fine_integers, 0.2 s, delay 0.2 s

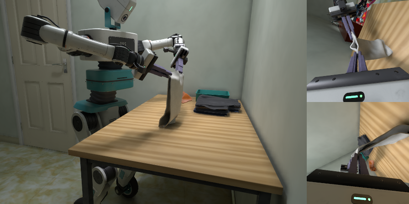R 480 -40 1038, 29 90 -32, -58 -10 -81, 6. L 479 69 1041, 44 -75 -49, -60 16 -78, 6. Base. Camera 997 -857 1120, -58 79 -22, 80 59 2
48023,-4009,103811,-17234,7973,1625,619,47937,6884,104133,-12686,23609,-15577,588,0,0,0

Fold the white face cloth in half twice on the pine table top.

49844,-3280,103225,-17385,7875,1525,655,49703,7701,103559,-12546,23739,-15435,511,0,1,-1
